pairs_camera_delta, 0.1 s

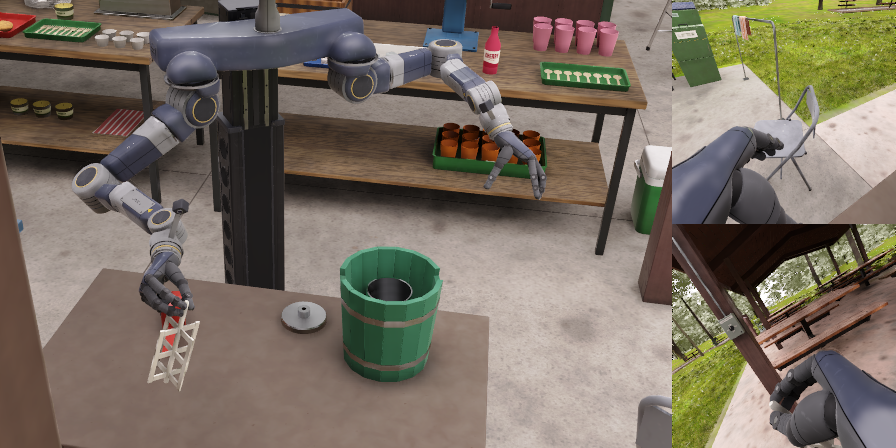R -287 154 1567, 65 64 -42, -66 20 -72, 4, tips 15 36 124, 24 54 126, 6 56 125, -10 43 56, -22 42 51. L 417 -83 1972, -20 98 -2, -93 -19 31, 96, tips 15 12 123, 21 -106 124, 4 -106 125, -13 -107 122, -28 -104 102. Base. Camera 1236, 3 -86 -51

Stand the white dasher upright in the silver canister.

R: position x=+16 y=-47 z=-20 rotation rx=+0.2 ry=-3.4 rz=-2.0 grip=-4 thumb thumb_x=+2 thumb_y=+17 thumb_z=-6 index index_x=-2 index_y=-10 index_z=-3 middle middle_x=-1 middle_y=-7 middle_z=-3 ring ring_x=+0 ring_y=-1 ring_z=+0 little little_x=+0 little_y=+0 little_z=+0 | L: position x=+0 y=+0 z=+0
